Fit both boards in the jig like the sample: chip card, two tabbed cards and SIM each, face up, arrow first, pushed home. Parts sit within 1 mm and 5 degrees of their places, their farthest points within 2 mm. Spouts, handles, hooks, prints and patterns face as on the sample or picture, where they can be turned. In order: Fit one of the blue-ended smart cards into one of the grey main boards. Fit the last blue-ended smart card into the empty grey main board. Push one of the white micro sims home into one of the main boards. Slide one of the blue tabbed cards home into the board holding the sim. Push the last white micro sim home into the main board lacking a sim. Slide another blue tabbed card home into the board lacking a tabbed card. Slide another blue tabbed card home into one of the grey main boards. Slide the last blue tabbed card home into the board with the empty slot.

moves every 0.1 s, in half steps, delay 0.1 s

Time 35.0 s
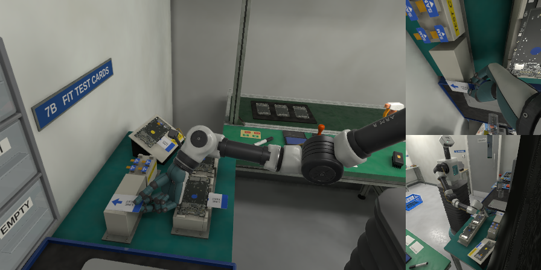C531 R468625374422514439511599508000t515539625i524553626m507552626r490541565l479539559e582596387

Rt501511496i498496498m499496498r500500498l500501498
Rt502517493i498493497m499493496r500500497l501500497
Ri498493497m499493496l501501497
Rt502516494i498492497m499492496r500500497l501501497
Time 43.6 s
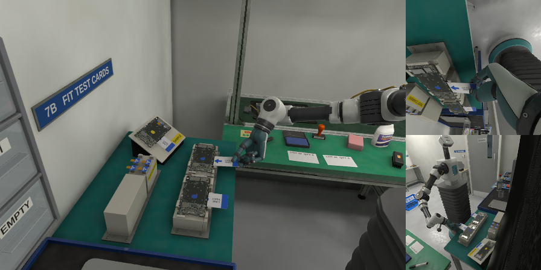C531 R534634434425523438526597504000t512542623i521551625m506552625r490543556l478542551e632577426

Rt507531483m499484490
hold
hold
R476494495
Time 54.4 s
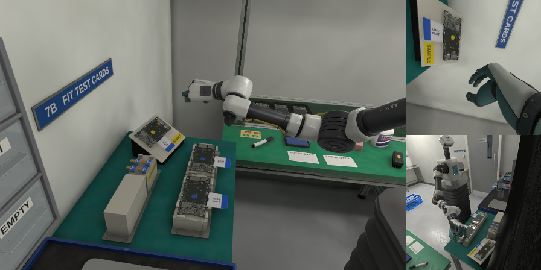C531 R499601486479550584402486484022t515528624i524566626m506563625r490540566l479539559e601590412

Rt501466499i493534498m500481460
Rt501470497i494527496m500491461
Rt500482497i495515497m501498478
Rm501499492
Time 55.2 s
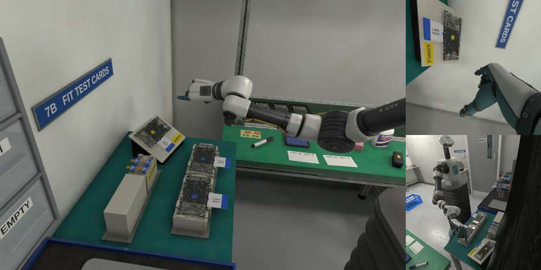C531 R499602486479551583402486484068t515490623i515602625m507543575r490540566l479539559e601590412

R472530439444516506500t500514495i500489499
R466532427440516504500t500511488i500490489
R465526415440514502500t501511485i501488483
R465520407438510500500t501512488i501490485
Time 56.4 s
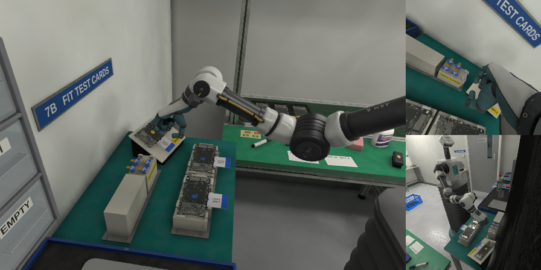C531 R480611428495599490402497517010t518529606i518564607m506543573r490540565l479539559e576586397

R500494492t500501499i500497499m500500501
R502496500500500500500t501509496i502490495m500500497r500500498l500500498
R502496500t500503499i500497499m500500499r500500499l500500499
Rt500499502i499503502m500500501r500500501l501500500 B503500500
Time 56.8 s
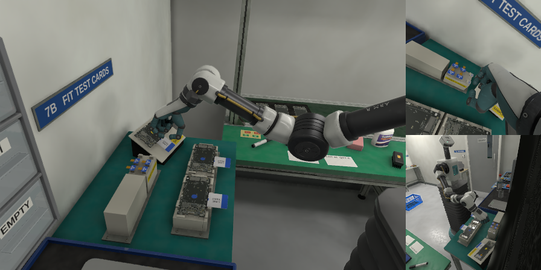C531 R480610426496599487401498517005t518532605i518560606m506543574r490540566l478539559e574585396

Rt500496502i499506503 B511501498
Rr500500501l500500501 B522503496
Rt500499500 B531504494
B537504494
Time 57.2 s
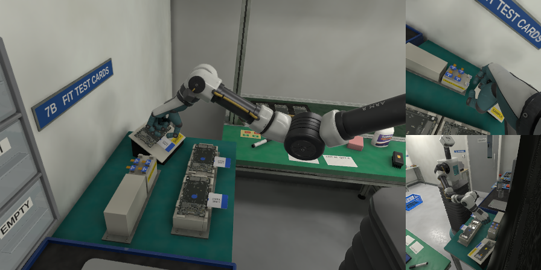C531 R476609427495599487402497517008t518531606i518563608m506543574r490540566l479539560e570585396

B539504494
B538505494
B531504494
B523503495
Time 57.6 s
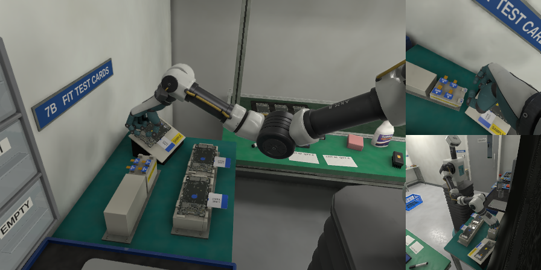C531 R459611430496599487402498519008t518531606i518563608m506543574r490540566l478539560e556585397

B512501498
hold
B499500500
B493499501
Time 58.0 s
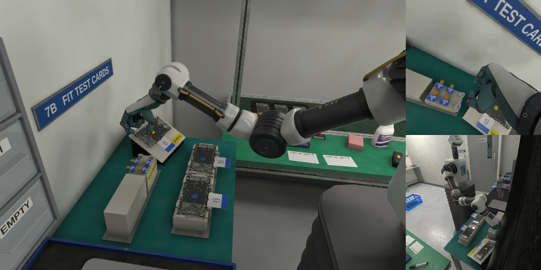C531 R457610431495599487402498520008t518531606i518563608m506543574r490540566l478539560e551586398

B489498502
hold
hold
hold
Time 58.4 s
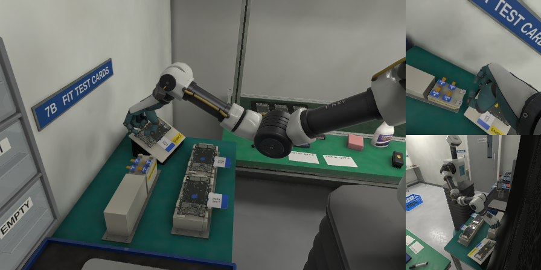C531 R460610430495599487402498519008t518531606i518563608m506543574r490540566l478539560e553585398

hold
hold
hold
hold
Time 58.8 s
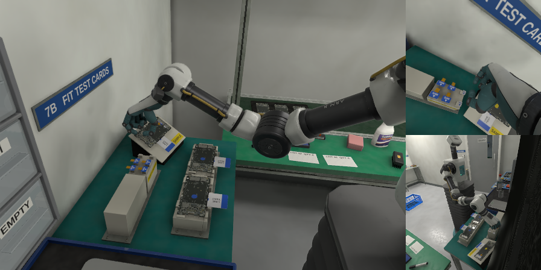C531 R459610430496599487402498519008t518531606i518563608m506543574r490540566l478539560e553585398

hold
hold
hold
hold
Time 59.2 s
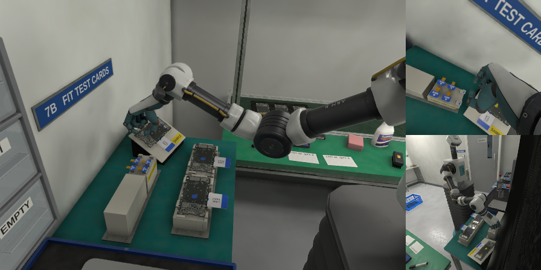C531 R459610431495599487402498519008t518531606i518563608m506543574r490540566l478539560e553585398

hold
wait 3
B499500500
B497500501
B495499501
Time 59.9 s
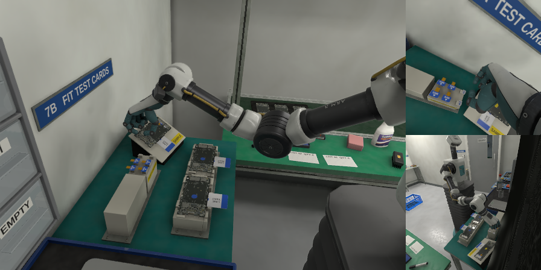C531 R459610431495599487402498519008t518531606i518563608m506543574r490540566l478539560e553585398

B495499501
B500500500
R500504498
R492520498500500498500
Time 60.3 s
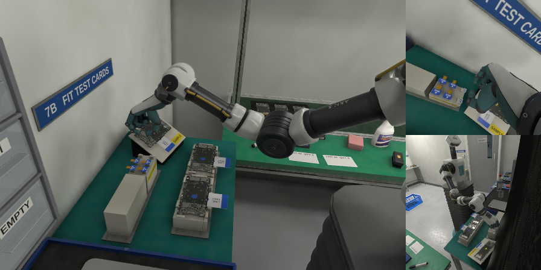C531 R461610430495599487402498519008t518531606i518563608m506543574r490540566l478539560e555585398

R490534500
R496538502500500498500
R498544502500502498500
R496548502500502498500
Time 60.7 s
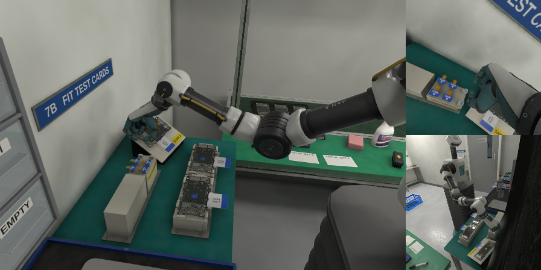C531 R459617431497599486402500519008t518531606i518563608m506543574r490540566l478539560e553585396

R494542500500500498500
R494528500500500498500
R498512500
hold
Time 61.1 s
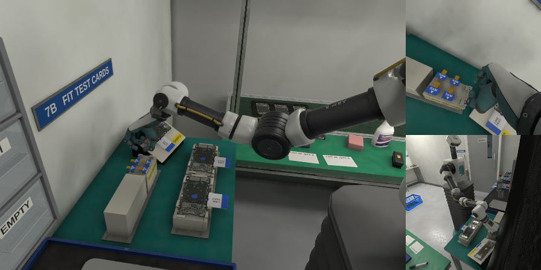C531 R458626431499599486402501520008t518531606i518563608m506543574r490540566l478539560e551584395

hold
hold
hold
hold
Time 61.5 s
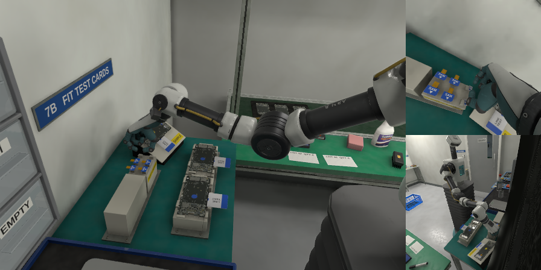C531 R457627432499599486402502520008t518531606i518563608m506543574r490540566l478539560e551584395

hold
R500498498
R500500498
R502504496
R502506496
R502506498
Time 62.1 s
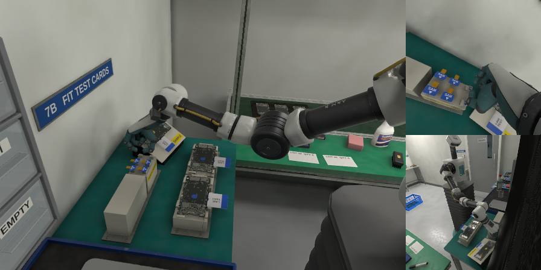C531 R457628432499599486402502520008t518531606i518563608m506543574r490540566l478539560e551584394

R500504498
R500504498
hold
R502498498
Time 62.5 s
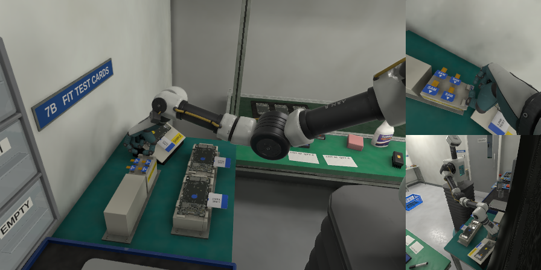C531 R457630432499599486402502520008t518531606i518563608m506543574r490540566l478539560e550584394

hold
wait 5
R504496498
hold
hold
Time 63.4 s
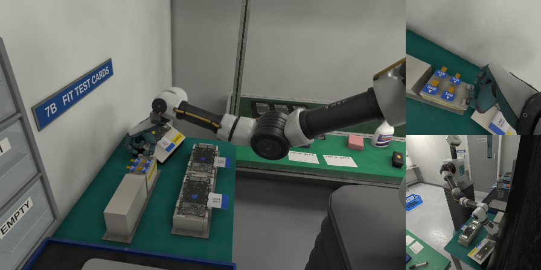C531 R457630432499599486402502520008t518531606i518563608m506543574r490540566l478539560e551584394

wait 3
R502498496
hold
hold
R500498498
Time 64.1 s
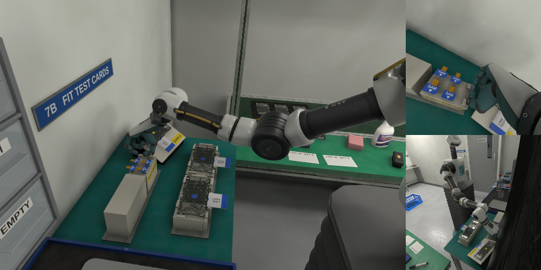C531 R457630432499599486402502520008t518531606i518563608m506543574r490540566l478539560e551584394

hold
R502496498
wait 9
Rt500505500i501495500
hold
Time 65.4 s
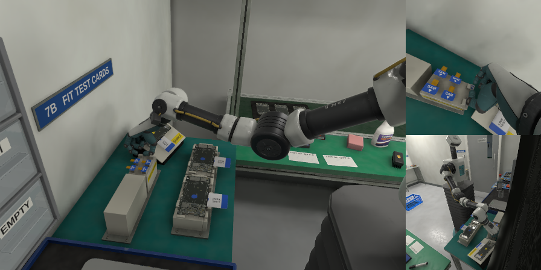C531 R457631432499599486402502520008t518531606i518563608m506543574r490540566l478539560e551584394

Ri501495500
Rt500501500i500497500
Rt500499499i500498499m500500499r500500499l501500499
Ri500498498m500500497r500500497l501500498
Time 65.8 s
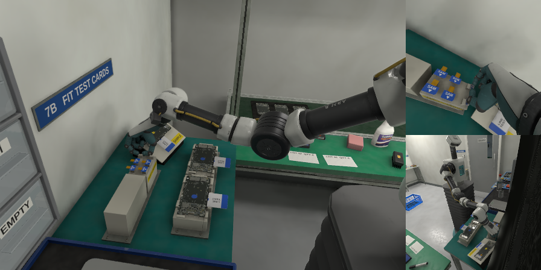C531 R457630432499599486402501520002t518534607i519559609m506543574r490540566l478539560e551584394

R502498496t500502499i500497499l501500497
Rm500500497r500500497
Rm500500497l500501498
Rr500501498
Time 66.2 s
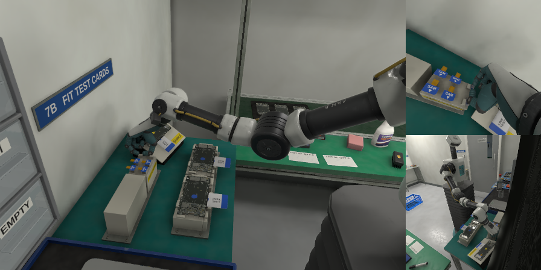C531 R457630432499599486402501520003t517533606i518558608m506543571r490540563l479539557e551584394

Rm500500498l500501499
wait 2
R502496498
hold
R502494498
hold
R502492498
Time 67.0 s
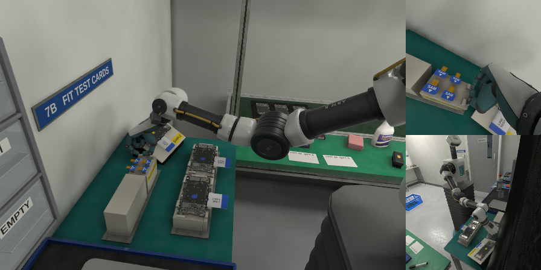C531 R457630432499599486402502520002t517534606i518558608m507543568r490541561l479540556e551584394

hold
R502492498
hold
hold
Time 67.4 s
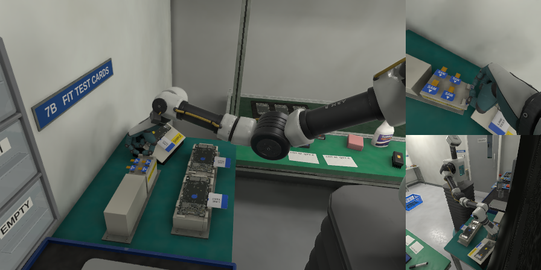C531 R457630432499599486402502520002t517534606i518558608m507543568r490541561l479540556e551584394

hold
R502490496
R502484496
R502476498
R508468500500496500500
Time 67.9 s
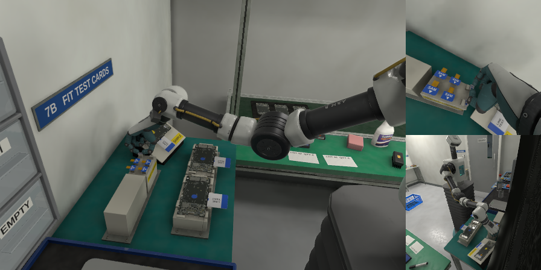C531 R457628432499599486402501520002t517534606i518558608m507543568r490541561l479540556e551584394

R538466509500480500500
R573472518500462500500
R599480527500446502500
R609488532498434502500
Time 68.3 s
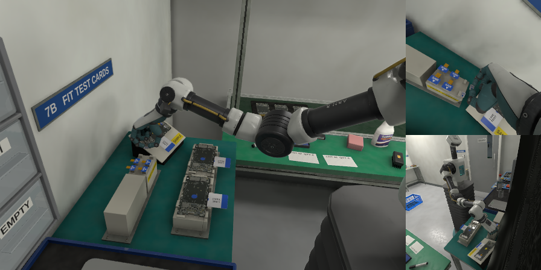C531 R464623434501599486400502507002t517534606i518558608m507543568r490541561l479540556e557585400

R611500530498426500500
R611506530498422500500
R613512528498420502500
R613518530498424502500
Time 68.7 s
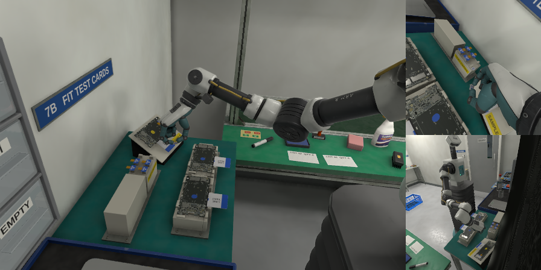C531 R487623441507599488410501457002t517534606i518558608m507543568r490541561l479540556e570582415

R611532530498436502500
R599546525498452500500
R566546514500472500500
R530534505500488500500
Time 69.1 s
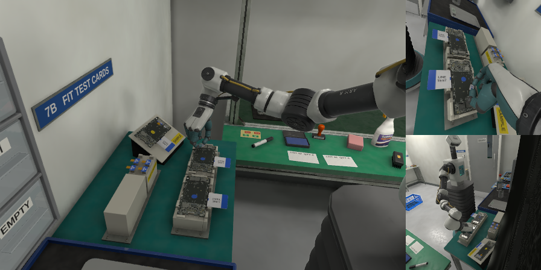C531 R509630447510599491438499421002t517534606i518558608m507543568r490541561l479540556e577578421

R510520498
R502508496
hold
R502498496
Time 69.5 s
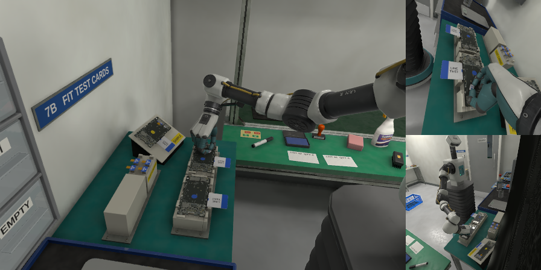C531 R513636448510599491443499418002t517534606i518558608m507543568r490541561l479540556e577579420

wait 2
Rt500501499i500499499
Rt500500501i500499500
Rt500498500i500502500
Rt500495502i499505500
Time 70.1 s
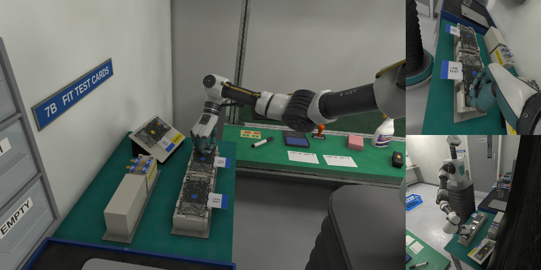C531 R513636448511599491442499418002t517534606i518558608m507543568r490541561l479540556e577579420

R502498498t500495500
hold
Rt500497500i500501500
hold
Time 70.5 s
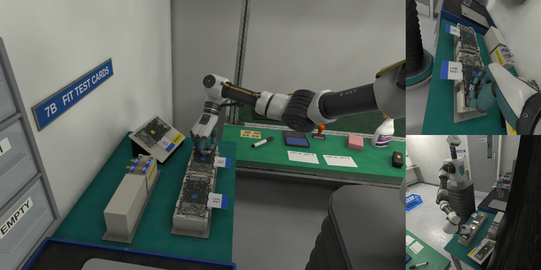C531 R513636448511599491442499418008t517530606i518562608m507543568r490541561l479540556e576579420

Rt500498501
Rt500498501
R502496498t500497501i500501501
R502492498
hold
Rt500500501i500502500m500500501r500500501
Rt500502500i500501500
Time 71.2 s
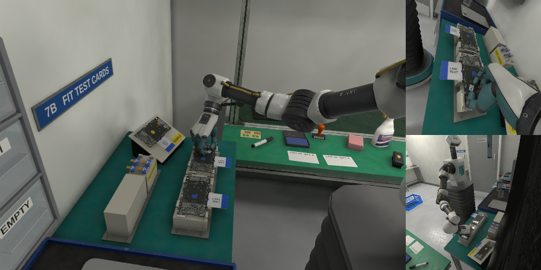C531 R513636448511599491442499418012t517527607i518563609m507543568r490541561l479540556e577579421

hold
Rt500502499i500500499m500500502r500500501l500500501
R502494496500508500500t500502499i500497498m500500505r500499504l500499504
R504494498500524500500t500504499i500495498m500500502r500500502l500499502
R506494500500542500500t500501500i500498500m500500503r500500502l500499502
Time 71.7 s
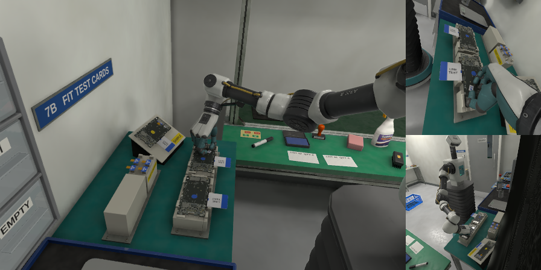C531 R513636448510599491439499421008t517530606i518563607m507543572r490540564l479539558e578579421

R506492500500560500500i500501501r500500501l500500501
R506490498500570502500
R504490496500572502500
R504492496500570502500
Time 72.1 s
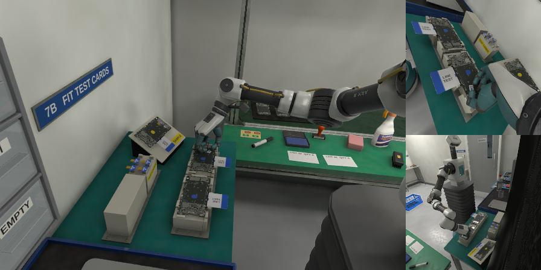C531 R514635449506599488411499454007t517531606i518563608m507543574r490540566l478539559e596579426

R502496496500568502500
R500498494498566502500
R500498494498566502500
R500500494500564500500
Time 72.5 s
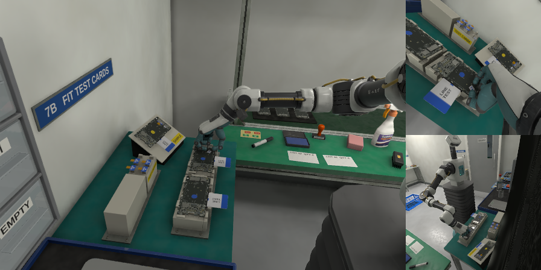C531 R514634448499599486400499501008t517531606i518563608m507543574r490540566l478539559e612572430

R500500494500564500500
R498500494500564502500
R500500496500554502500
R500500498500540500500
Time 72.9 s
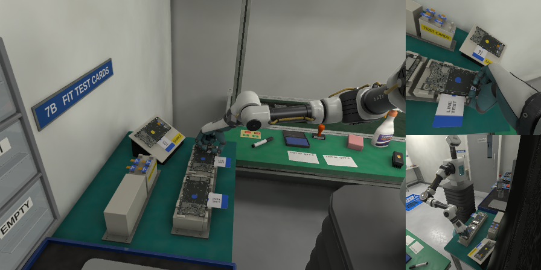C531 R514635447492599488411498545008t517531606i518563608m507543574r490540566l478539559e618577426

R498498500502524500500
hold
R500498498500502500500
hold
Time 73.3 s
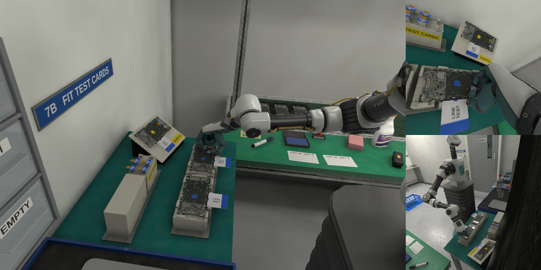C531 R513635447490599490418498558008t517531606i518563608m507543574r490540566l478539559e618582422

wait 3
R498498498
hold
R498498498
hold
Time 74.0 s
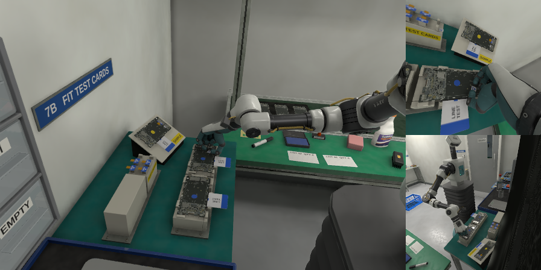C531 R513635447490599490418498558008t517531606i518563608m507543574r490540566l478539559e618583422

hold
R500498500500486500500t500499500i500501500
R500498500500474500500
R500496500500478500500
R500496498
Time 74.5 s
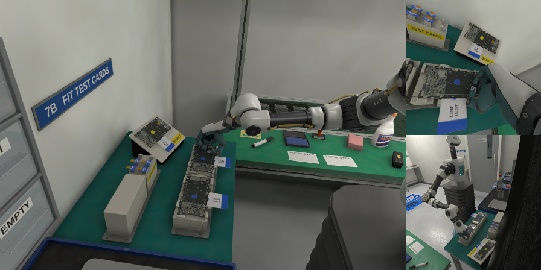C531 R513636448491599489413498550009t517530606i518563608m507543574r490540566l478539559e618580424

hold
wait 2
R500498498
R500500498
hold
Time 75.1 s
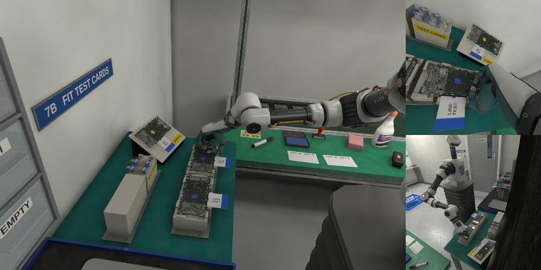C531 R513635448492599488412498547009t517530606i518564608m507543574r490540566l478539559e618579425

R498500498
hold
R500500498
hold
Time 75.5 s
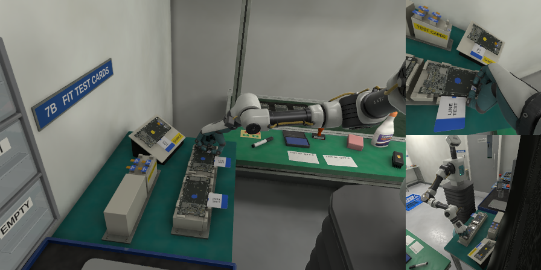C531 R513636448492599488412498547009t517530606i518564608m507543574r490540566l478539559e618580424

R500500498
R500496498
hold
hold
hold
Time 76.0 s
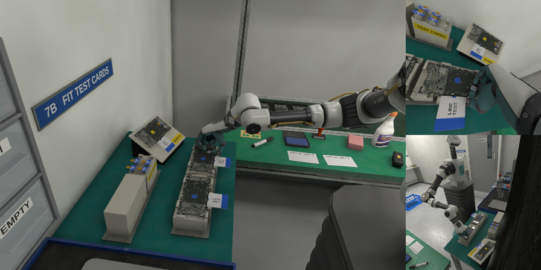C531 R513636448492599488412498547009t517530606i518564608m507543574r490540566l478539559e618579424

hold
hold
R500498498
R500500498
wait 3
Rt500505501i500495500
hold
Ri500495500
